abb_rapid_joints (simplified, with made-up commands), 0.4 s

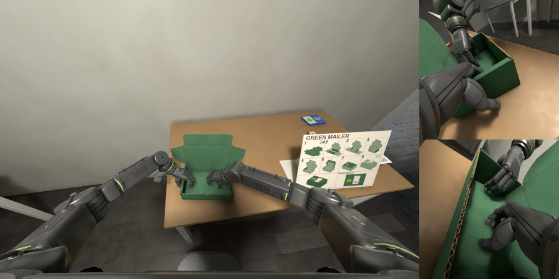R joints 40 29 -76 85 55 -42 -12, 450 -29 16, -2 -4 -100, 42 91 -5, 35, tips 12 15 104, 18 61 105, 4 64 105, -10 64 103, -24 65 92. L joints 38 31 -61 66 98 -67 -73, 442 123 22, -24 -7 -97, -1 100 -7, 36, tips 13 -15 104, 18 -63 105, 4 -63 105, -11 -64 102, -24 -65 92. Torso joints 820. Base. Head 0 47. Camera 126 -4 711, 68 0 -73, 0 -100 0
T_ROB_R: MoveAbsJ [40.3,28.6,-76.3,85.4,54.7,-41.9,-11.9], v10, fine, tool0;
T_ROB_R: g_MoveTo 34.9;
T_ROB_R: Set_thumb [12.2,15.2,104.3];
T_ROB_R: Set_index [17.6,61.2,105.0];
T_ROB_R: Set_middle [3.6,64.2,104.8];
T_ROB_R: Set_ring [-10.3,64.3,102.5];
T_ROB_R: Set_little [-23.6,65.3,91.7];
T_ROB_L: MoveAbsJ [38.5,31.3,-61.1,65.9,97.6,-67.0,-72.8], v10, fine, tool0;
T_ROB_L: g_MoveTo 35.8;
T_ROB_L: Set_thumb [12.8,-14.6,104.1];
T_ROB_L: Set_index [17.9,-62.9,105.0];
T_ROB_L: Set_middle [3.7,-63.1,105.0];
T_ROB_L: Set_ring [-10.7,-63.8,102.1];
T_ROB_L: Set_little [-23.9,-65.3,92.1];
Set_torso [820.1];
Set_base [0.0,0.0,0.0];
Set_head [0.1,47.0];

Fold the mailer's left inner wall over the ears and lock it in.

T_ROB_R: MoveAbsJ [40.4,28.1,-76.6,84.7,54.5,-42.5,-11.7], v10, fine, tool0;
T_ROB_R: g_MoveTo 47.3;
T_ROB_R: Set_thumb [12.3,15.1,104.4];
T_ROB_R: Set_index [17.8,82.1,105.1];
T_ROB_R: Set_middle [2.6,68.1,106.9];
T_ROB_R: Set_little [-23.5,65.5,91.7];
T_ROB_L: MoveAbsJ [38.8,33.5,-61.5,71.0,95.4,-66.1,-67.9], v60, fine, tool0;
T_ROB_L: g_MoveTo 35.7;
T_ROB_L: Set_thumb [12.8,-14.4,104.0];
T_ROB_L: Set_index [17.3,-62.7,105.0];
T_ROB_L: Set_middle [3.8,-63.2,105.0];
T_ROB_L: Set_ring [-10.6,-63.2,102.0];
T_ROB_L: Set_little [-22.9,-65.7,92.0];
Set_torso [818.9];
Set_base [0.0,0.2,0.0];
